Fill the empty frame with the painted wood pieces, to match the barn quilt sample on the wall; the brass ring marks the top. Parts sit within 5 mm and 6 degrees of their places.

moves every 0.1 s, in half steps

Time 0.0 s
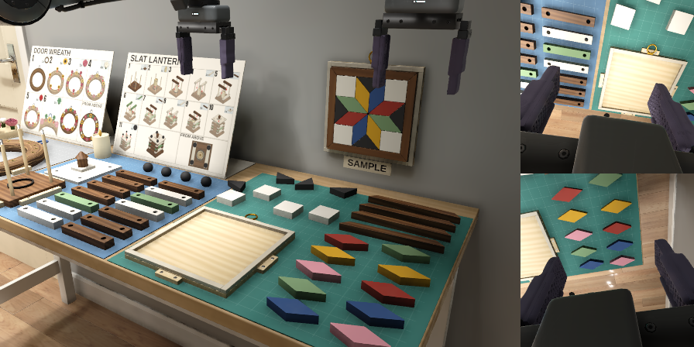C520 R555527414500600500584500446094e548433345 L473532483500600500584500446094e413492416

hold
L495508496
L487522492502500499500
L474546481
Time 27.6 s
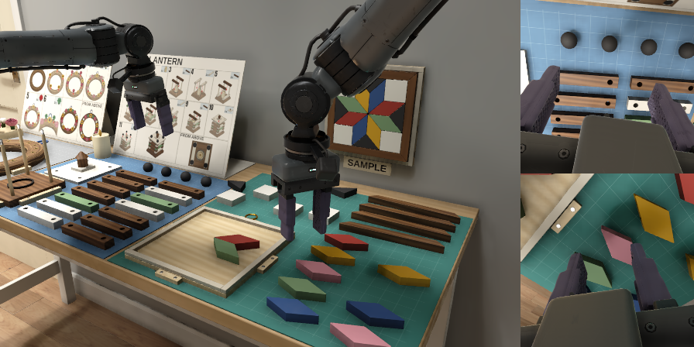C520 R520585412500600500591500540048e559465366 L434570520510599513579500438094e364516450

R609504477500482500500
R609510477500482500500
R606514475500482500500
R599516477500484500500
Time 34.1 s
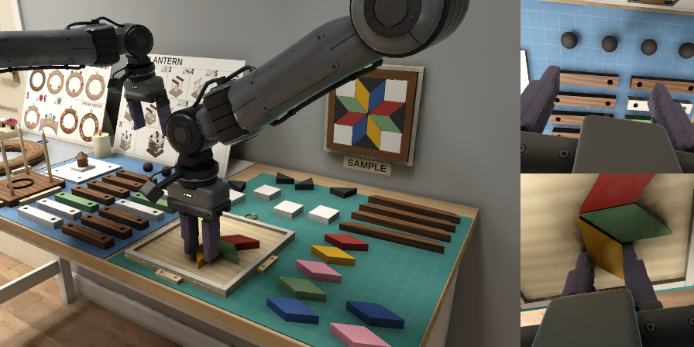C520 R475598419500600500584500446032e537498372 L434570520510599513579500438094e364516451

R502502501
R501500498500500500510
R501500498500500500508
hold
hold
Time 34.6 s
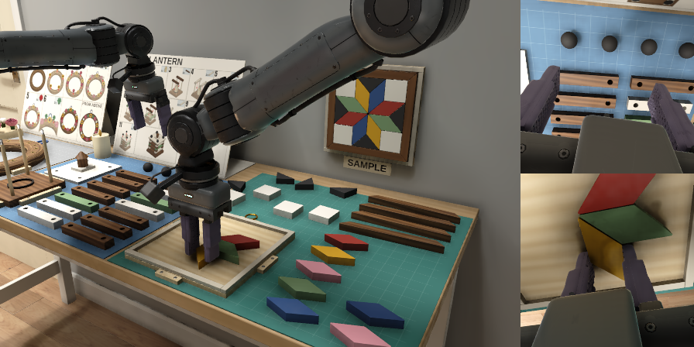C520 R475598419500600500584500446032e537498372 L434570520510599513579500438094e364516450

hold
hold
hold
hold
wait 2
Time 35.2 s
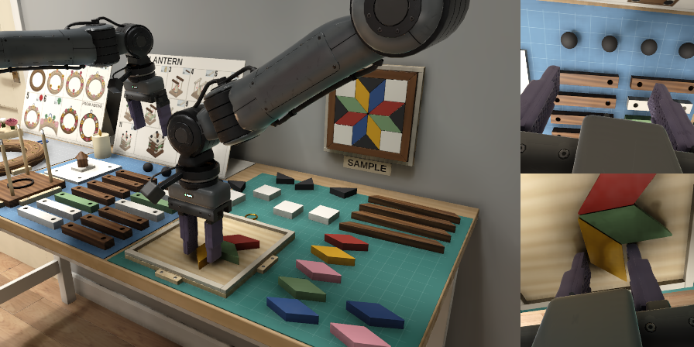C520 R475598419500600500584500446040e538498372 L434570520510599513579500438094e364516450

R500492500
R501482498500498500500
R509472494500494500500
R521464488500488500508
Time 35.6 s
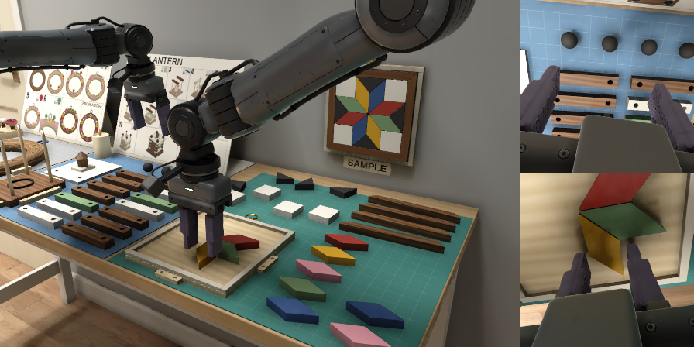C520 R476594418500600500585500448040e539496371 L434570520510599513579500438094e364516450

R552460471500472500500
R581462455500456500500
R601470444500446500500
R609480440500442500500
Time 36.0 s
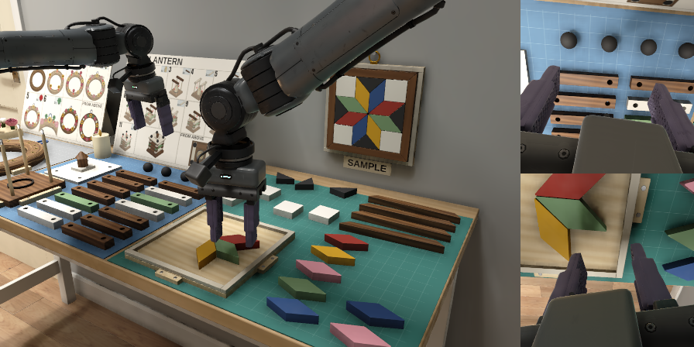C520 R492586409500600500597500476048e552479366 L434570520510599513579500438094e364516450

R613492438500438500500
R613500438500438500500
R613508438500440500500
R613514438500440500500
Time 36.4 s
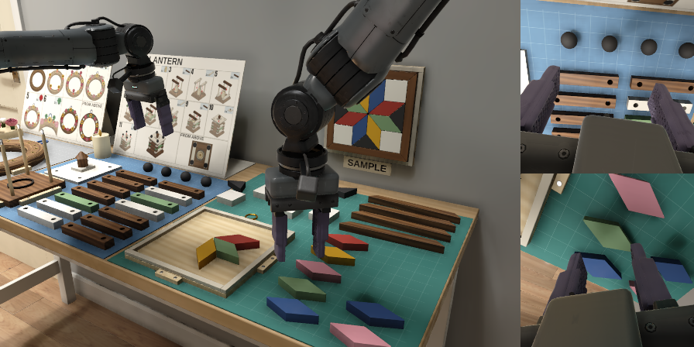C520 R517586395500600500597500523048e559458362 L434570520510599513579500438094e364516450

R604518444500444500500
R589518450500450500500
R560514467500466500500
R532506483500484500500
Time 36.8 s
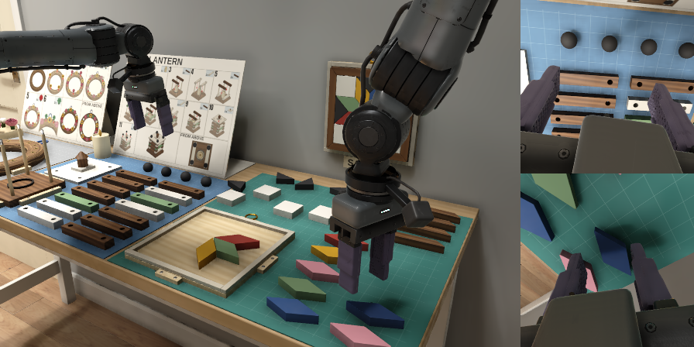C520 R537589384500600500583500556048e561451360 L434571520510599513579500438094e364516450

R512502494500494500500
hold
hold
hold
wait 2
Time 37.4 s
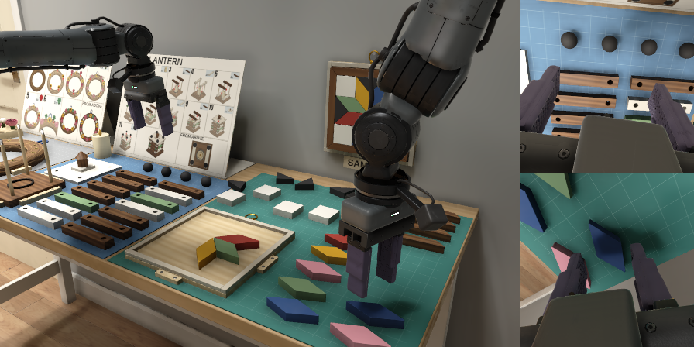C520 R538589384500600500581500559048e561450360 L434570520510599513579500438094e364516451

R497502500
hold
hold
hold
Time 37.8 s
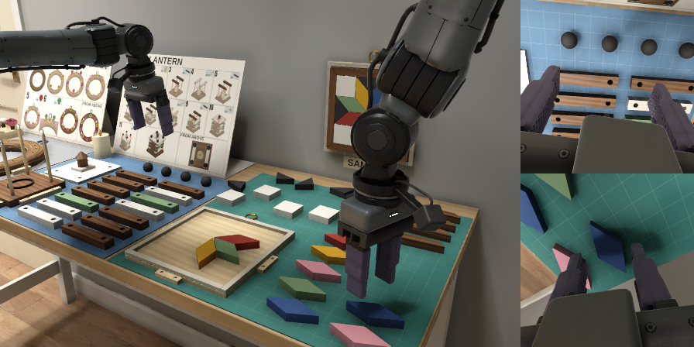C520 R538590384500600500581500559048e561451360 L434570520510599513579500438094e364516451

R500512500
R500526500
R500538500
R500542500
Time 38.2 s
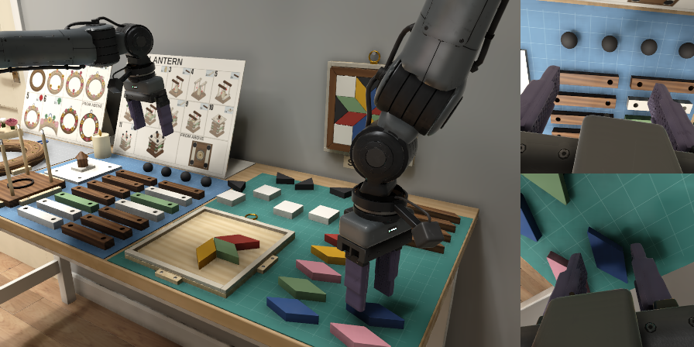C520 R538596384500600500581500559048e560455361 L434571520510599513579500438094e364516451

R500532500
R500518500
R501508498e501506508
hold
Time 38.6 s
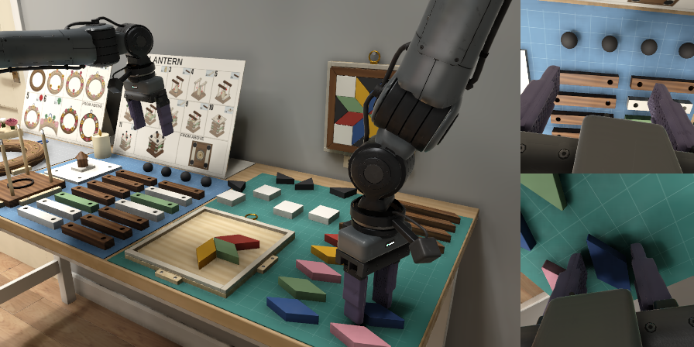C520 R538600384500600500581500559048e559460362 L434570520510599513579500438094e364516451

hold
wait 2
R502500501
R502500501500500500474
hold
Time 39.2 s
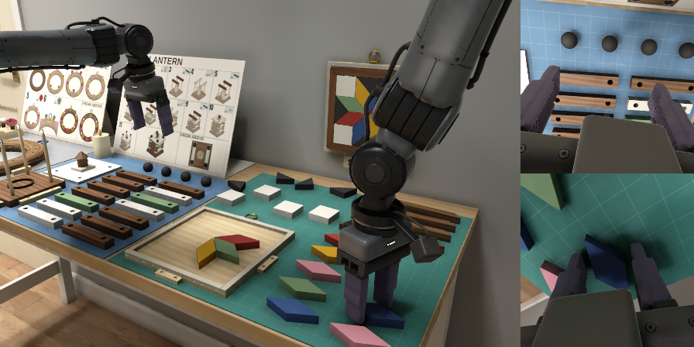C520 R538600384500600500581500559048e559460362 L434570520510599513579500438094e364516450

hold
hold
hold
hold
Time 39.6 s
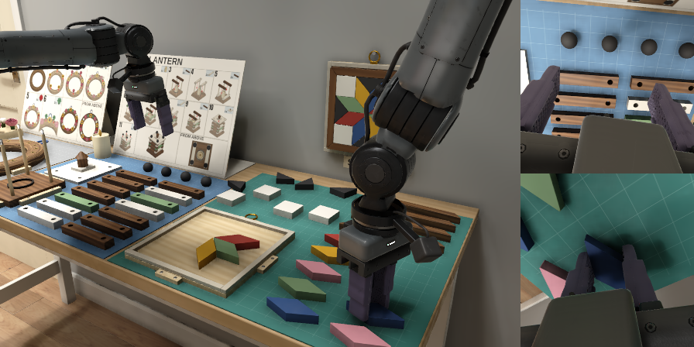C520 R538600384500600500581500559032e559460362 L434570520510599513579500438094e364516450

R500496500500500500490
R500488500500500500490
R500476500
R497468500500498500500
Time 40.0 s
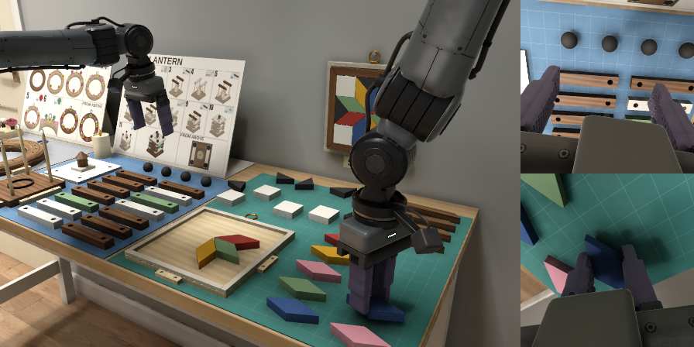C520 R538596384500600500581500559032e560457362 L434570520510599513579500438094e364516450

R487466508500492500500
R466468520502484501500
R442474533500474500500
R419478545500464500500
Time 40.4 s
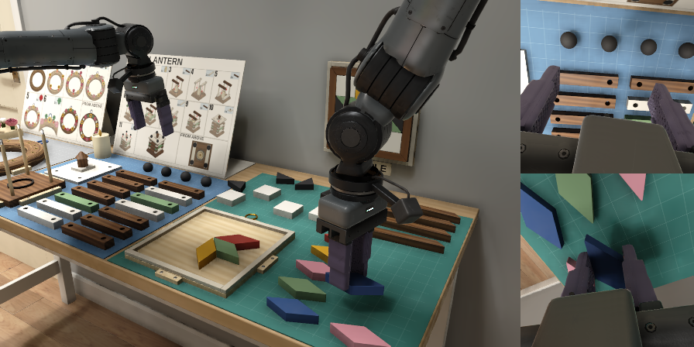C520 R528589389500600500571500571032e560454361 L434571520510599513579500438094e364516450

R405482555500456500500
R401486557500454500500
R401492557500456500500
R401496557500456500500
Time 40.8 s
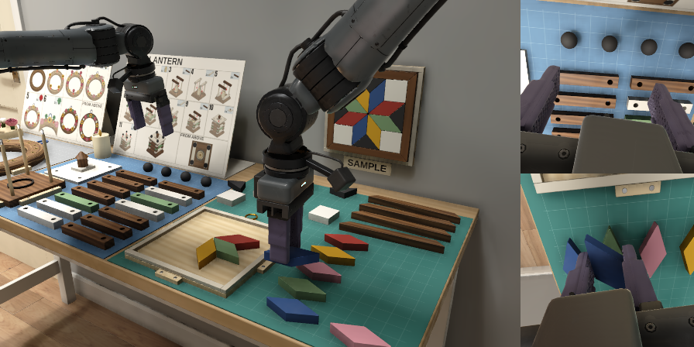C520 R506587402500600500542500591032e558465364 L434571520510599513579500438094e364516451

R401500557500454500500e479580539
R402504555500454500500e474584550
R401508557500454500500
R401512557500454500500
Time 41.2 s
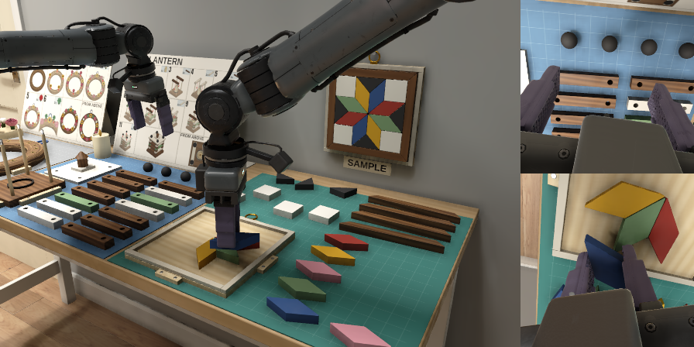C520 R484588415500600500507500600032e552484375 L434570520510599513579500438094e364516451

R406516553500456500500
R415516550500462500500
R433514539500470500500
R461508521500482500500
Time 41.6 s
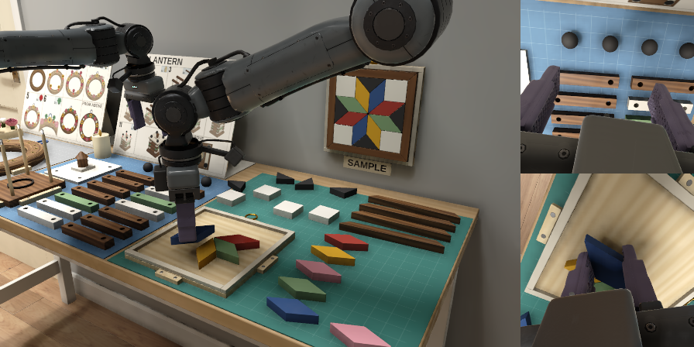C520 R467591425500600500480500598032e540501386 L434570521510599513579500438094e364516451

R484504508500492500500
hold
R499500502
hold
hold
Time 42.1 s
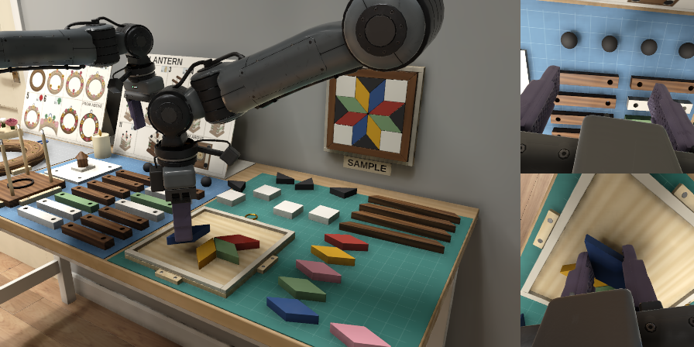C520 R466591425500600500478500598032e538502387 L434571520510599513579500438094e364516451

R500506500
R500514500
R500520500
R500524500
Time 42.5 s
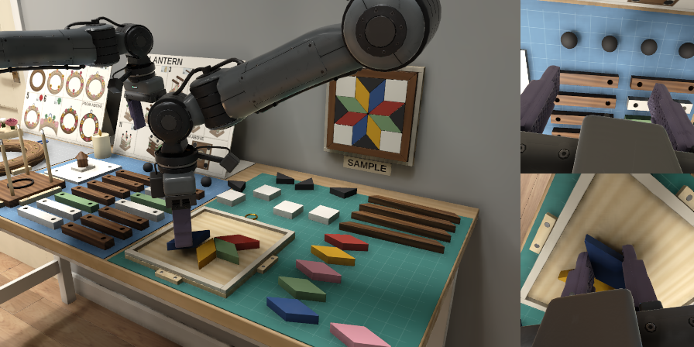C520 R466595425500600500478500598032e538503389 L434571520510599513579500438094e364516451

R503520500
R503514500
R503508500
R501502498
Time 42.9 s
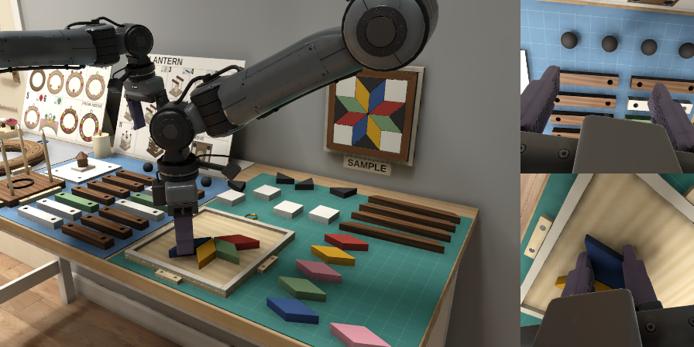C520 R466598425500600500478500598032e538503391 L434570520510599513579500438094e364516451

R501500498
R500502500500500500510
R500502500500500500508
hold
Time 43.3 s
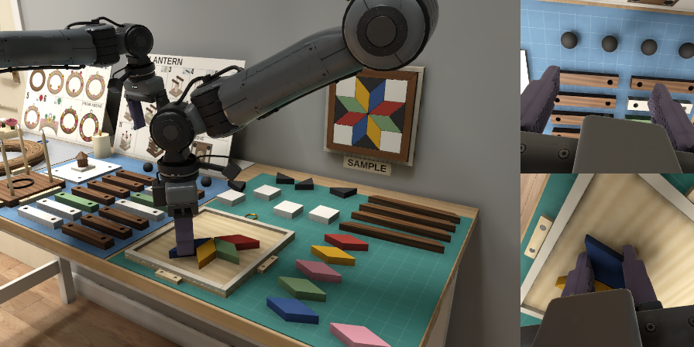C520 R467598425500600500478500598032e538503391 L434570520510599513579500438094e364516451

hold
hold
hold
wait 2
R500492500
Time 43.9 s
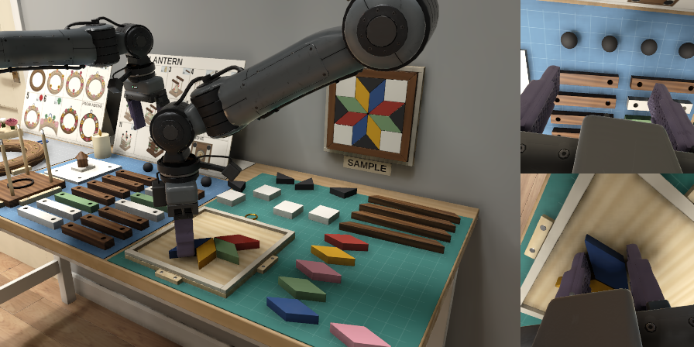C520 R467598425500600500478500598040e538503391 L434570520510599513579500438094e364516450

R502482501
R510470503500504500500
R525464503500512500508
R559460507500526500500
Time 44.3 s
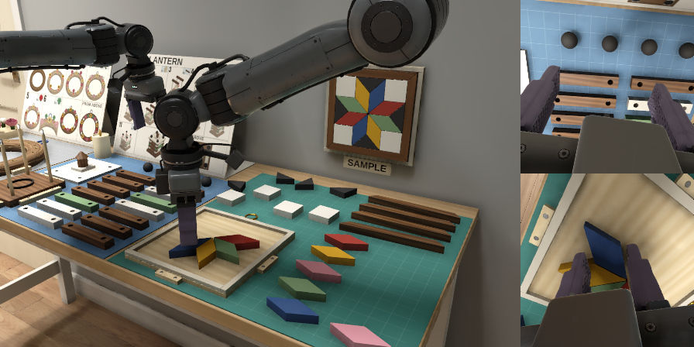C520 R469592425500600500482500598040e540501386 L434570520510599513579500438094e364516450

R592462512500540500500
R614472515500550500500e534452453
R622482518500554500500e538450471
R627492519500556500500
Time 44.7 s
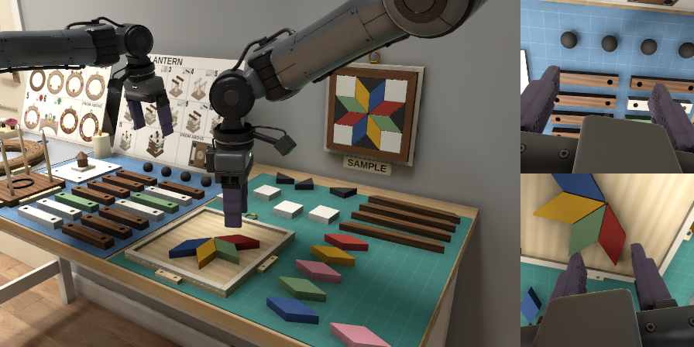C520 R493585429500600501519499598048e547491376 L434571520510599513579500438094e364516450

R626500516499556502500
R625508518500556500500
R624512519498556499500
R615518518500552500500
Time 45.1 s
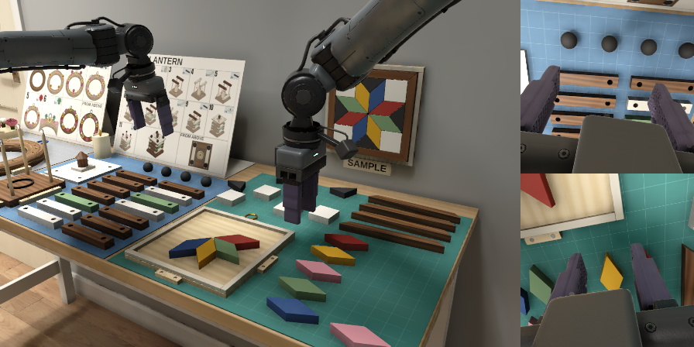C520 R521587433500600500559500581048e554481373 L434570520510599513579500438094e364516450

R602518516500544500500
R567514509500530500500
R535508505500516500500
R512504501
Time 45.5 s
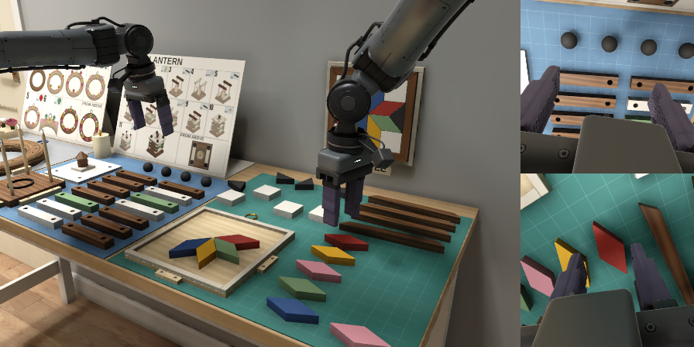C520 R537590435499600500577501564048e555479373 L434570520510599513579500438094e364516450

R503500500
hold
hold
R500514500
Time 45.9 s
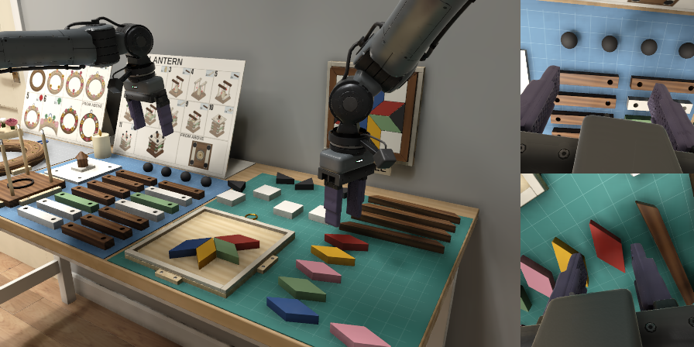C520 R537590435500600500577500564048e555479373 L434570520510599513579500438094e364516450

R500528500501502498500
R497538500
R497540500
R502532501
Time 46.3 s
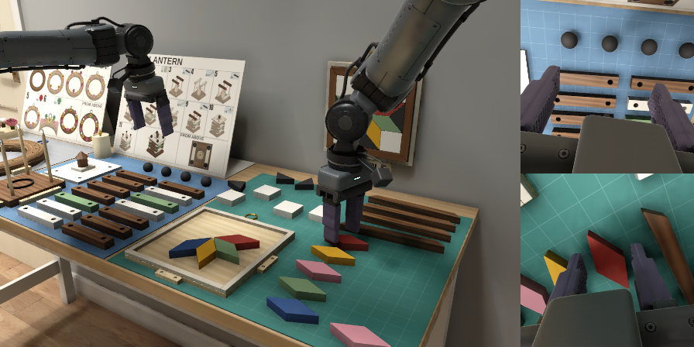C520 R537598435500600500577500563048e553483375 L434570520510599513579500438094e364516451

R502520501
hold
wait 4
R500500500500500500474
hold
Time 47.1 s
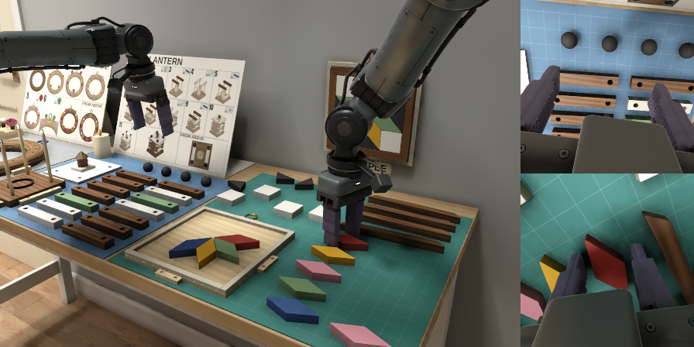C520 R537600435500600500577500563048e552485375 L434570520510599513579500438094e364516450

hold
hold
hold
hold
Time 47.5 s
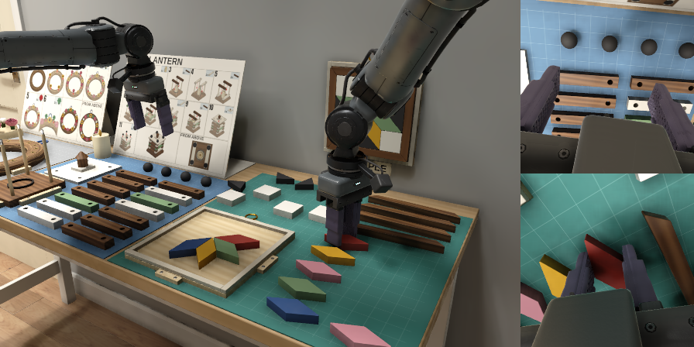C520 R537600435500600500577500563032e552485375 L434570520510599513579500438094e364516450

R500496500500500500490
R500488500499500502490
R500478500
R500468500
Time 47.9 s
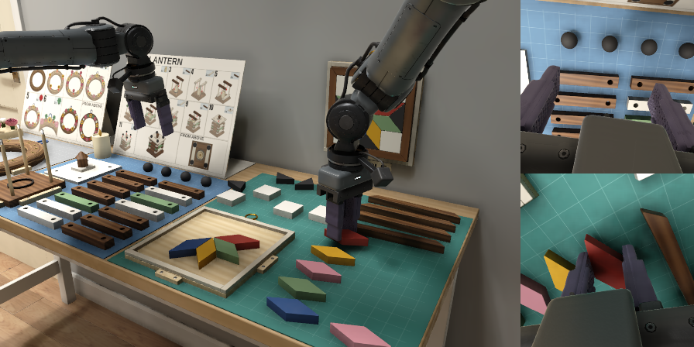C520 R537596435500600500577500563032e553483375 L434570520510599513579500438094e364516450

R486464500500498500500
R460466501500494500500
R428472501500492500500
R402478499498488499500
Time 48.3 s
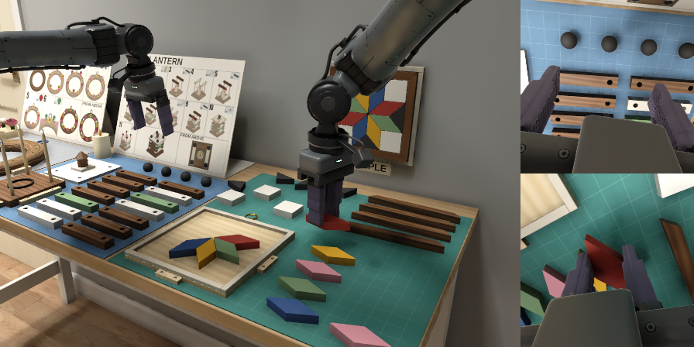C520 R526589435500600500574500567032e553482373 L434571520510599513579500438094e364516450

R388482499498486499500
R384486501500486500500
R383492503500486500500
R381500502500484500500
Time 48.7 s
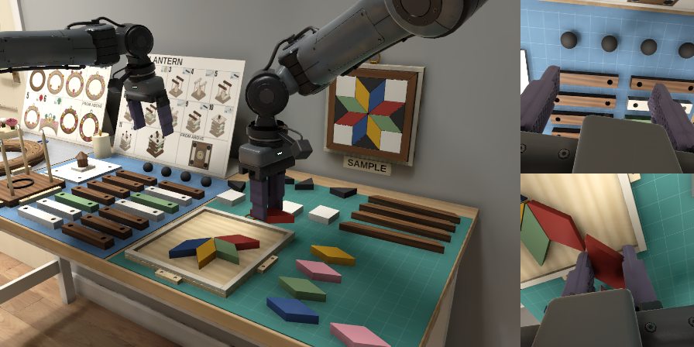C520 R500586435500600500566500575032e546492376 L434571520510599513579500438094e364516451

R381506502500484500500
R384512501500486500500e448552529
R388516502500486500500e452546532
R398518501500488500500
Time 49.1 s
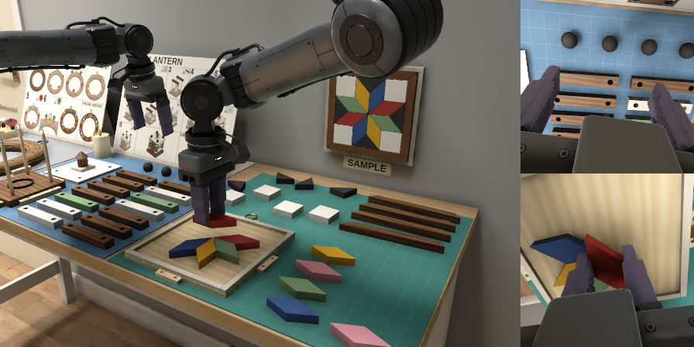C520 R474589436501600500557500582032e535503382 L434570520510599513579500438094e364516451

R421516500499490502500
R454508499500494503500
R481504499
R493502500500498500500
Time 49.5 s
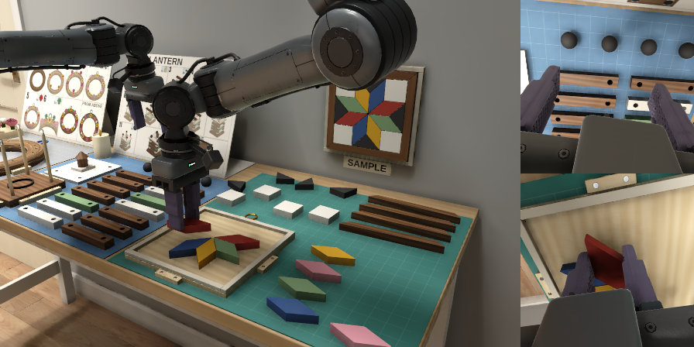C520 R465591435500600500554500584032e530508387 L434571520510599513579500438094e364516451

hold
hold
R503500500
hold
hold
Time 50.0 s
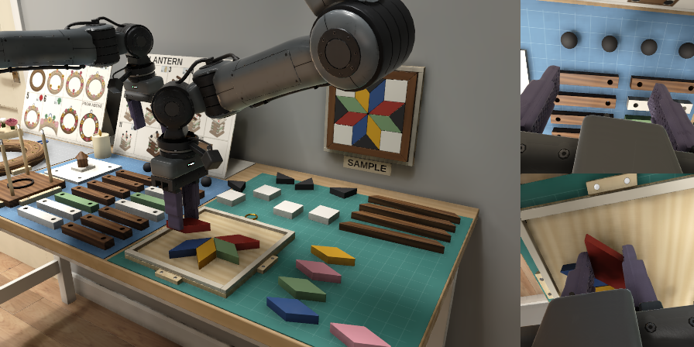C520 R465591436500600500553500585032e529508387 L434570520510599513579500438094e364516450

R503500500
hold
hold
hold
R500506500
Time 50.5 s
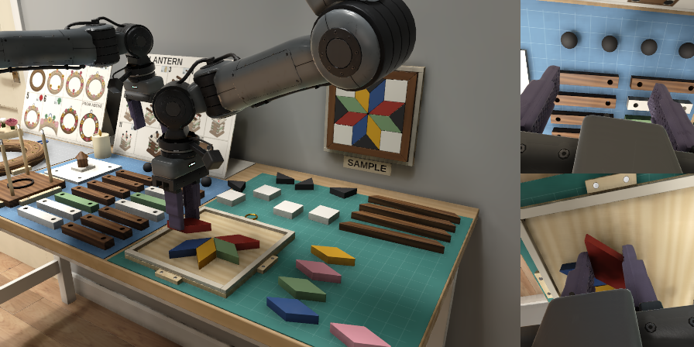C520 R465591436500600500553500585032e529508387 L434570520510599513579500438094e364516450

R500514500
R499520502
R498522499
R500520500
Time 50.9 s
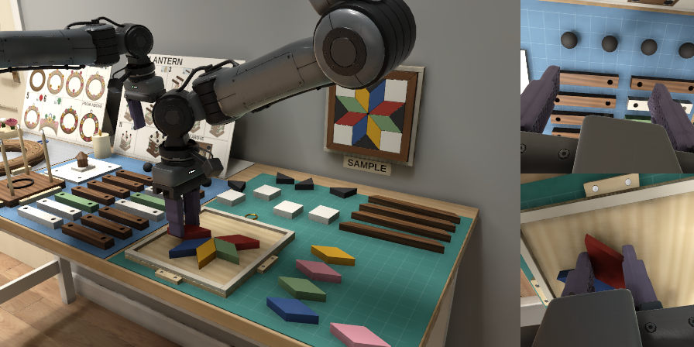C520 R465596436500600500553500585032e531508390 L434570520510599513579500438094e364516451

R501514498
R501508498
R502504497
hold
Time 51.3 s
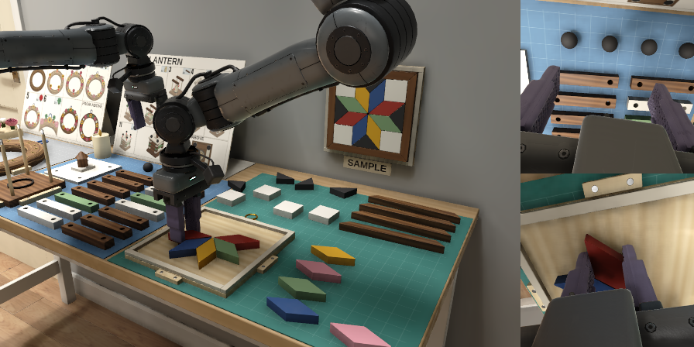C520 R465598435500600500553500585032e532507391 L434570520510599513579500438094e364516451

R498500499500502500510
R497500500500502500508
R500502500
hold
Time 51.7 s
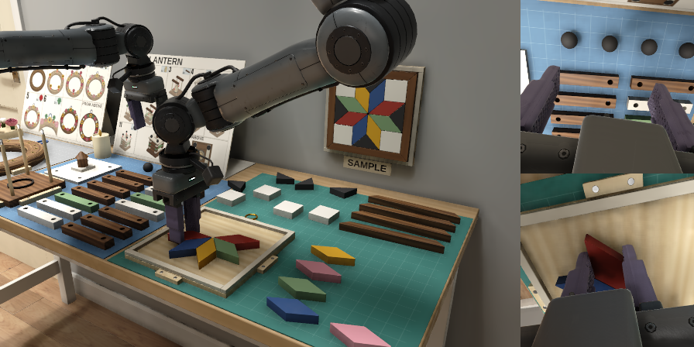C520 R465598435500600500554500584032e531507391 L434570520510599513579500438094e364516451

hold
hold
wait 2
R500490500
R500480500
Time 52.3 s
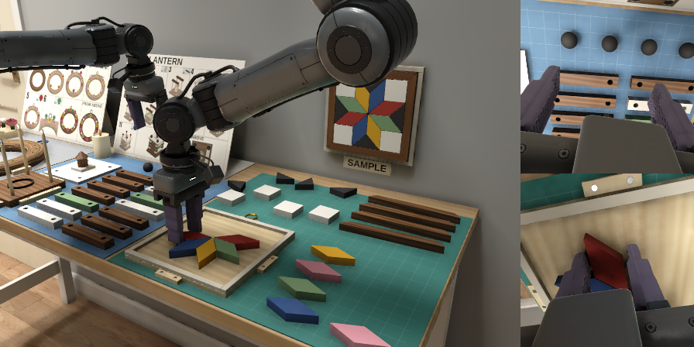C520 R465597435500600500554500584040e531507390 L434570520510599513579500438094e364516450

R506472495
R518464488500504500505
R541462470500510500500
R564466452500516500500
